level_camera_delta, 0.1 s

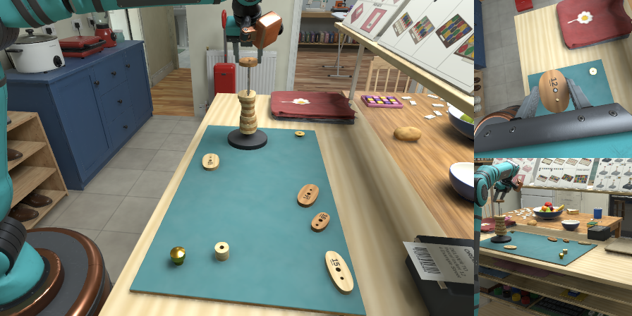R 34 180 862, 6 86 51, 99 0 -11, 54. Camera 461, 0 52 86, 100 0 0

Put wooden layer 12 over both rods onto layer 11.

R499505501500500500490
